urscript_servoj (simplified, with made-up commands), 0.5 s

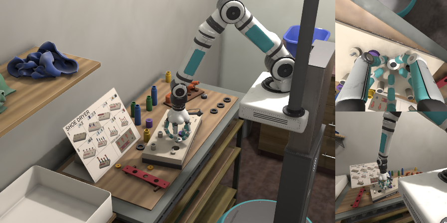R joints -34 36 119 0 25 -32, 431 251 94, 0 0 -100, 40 91 0, 41, tips 0 -29 147, 27 -9 147, 17 23 146, -17 23 147, -27 -9 146. Torso joints 788. Base. Camera -364 1903 1370, 39 -75 -53, -89 -46 0
servoj([-0.5916, 0.6324, 2.0751, 0.0015, 0.4332, -0.5641])
rq_move(189)
set_thumb([0.000, -0.029, 0.147])
set_index([0.027, -0.009, 0.147])
set_middle([0.017, 0.023, 0.146])
set_ring([-0.017, 0.023, 0.147])
set_little([-0.027, -0.009, 0.146])
set_torso([0.788])
set_base([0.000, 0.000, 0.0000])

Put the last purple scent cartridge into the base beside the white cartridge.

servoj([-0.4126, 0.6542, 1.8923, -0.0075, 0.5955, -0.7848])
rq_move(177)
set_thumb([0.000, -0.033, 0.147])
set_index([0.031, -0.010, 0.146])
set_middle([0.019, 0.026, 0.146])
set_ring([-0.019, 0.027, 0.146])
set_little([-0.030, -0.010, 0.146])
